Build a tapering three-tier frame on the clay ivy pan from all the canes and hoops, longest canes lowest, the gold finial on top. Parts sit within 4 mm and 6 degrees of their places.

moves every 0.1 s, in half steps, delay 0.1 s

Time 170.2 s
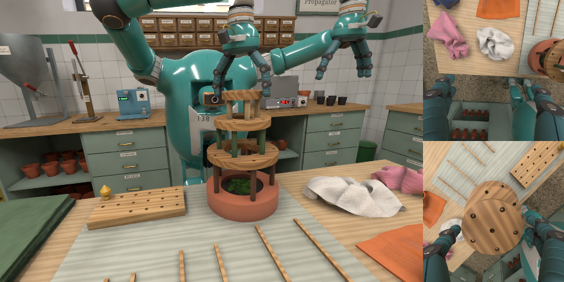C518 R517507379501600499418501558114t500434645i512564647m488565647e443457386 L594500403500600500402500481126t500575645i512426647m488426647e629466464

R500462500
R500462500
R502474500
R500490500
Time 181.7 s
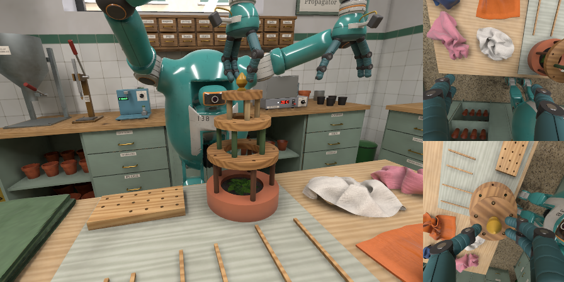C518 R517495379500600501449499586040t500471646i512528647m488528647e445450389 L594500403500600500402500481126t500575645i512426647m488426647e629466464

R470434501
R441456504
R415484506
R403498507
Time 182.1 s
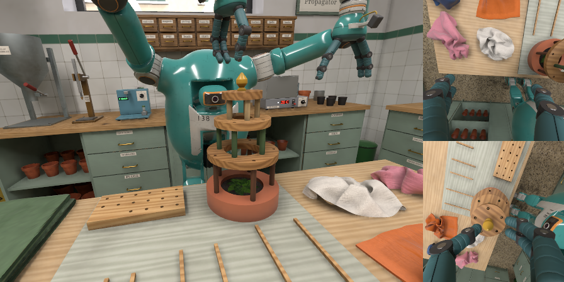C518 R505486380500600501449500586040t500471646i512528647m488528647e434447391 L595500403500600500402500481126t500575645i512426647m488426647e629466464

R403500507
R407500507500500500500
R415500508
R435500506
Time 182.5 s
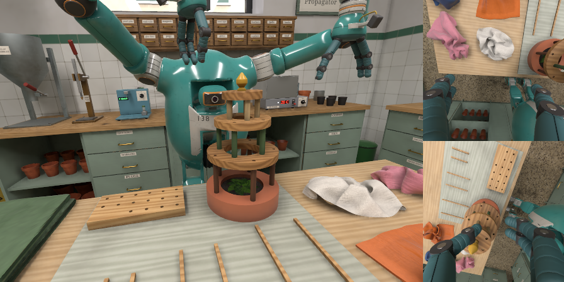C518 R485486382501600500449500586040t500471646i512528647m488528647e414449394 L594500403500600500402500481126t500575645i512426647m488426647e629466465

R456500502
R480500500
R496500500
hold
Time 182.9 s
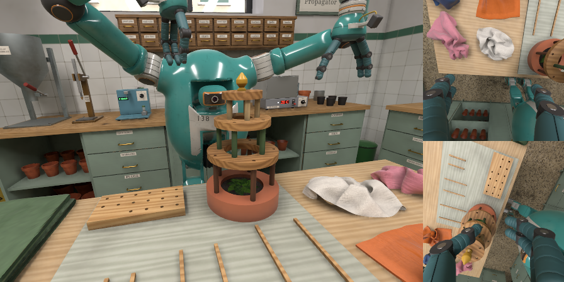C518 R479486382501600500449500586040t500471646i512528647m488528647e409450396 L594500403500600500402500481126t500575645i512426647m488426647e629466464

R500500500
hold
hold
hold
